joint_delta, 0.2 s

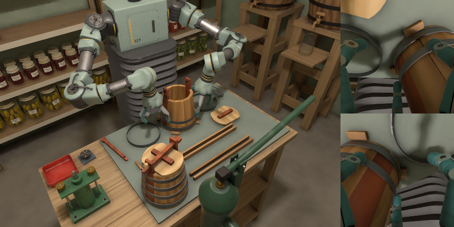R joints 61 36 -67 115 -141 114 14, 421 -110 81, -6 20 -98, -93 -37 -2, 110, tips 0 -64 146, 54 31 147, -54 31 147. L joints 66 33 -73 105 -132 107 -3, 448 94 77, -11 -22 -97, 80 -60 4, 110, tips 0 64 147, 54 -31 147, -55 -31 147. Torso joints 379. Base. Camera 1245 -475 856, -67 35 -65, 49 87 -4

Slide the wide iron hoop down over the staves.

R495500499500498496503499t500503501i500500500m494494500 L496499500499498496503501t500497500i500500500m494508500 B500500500
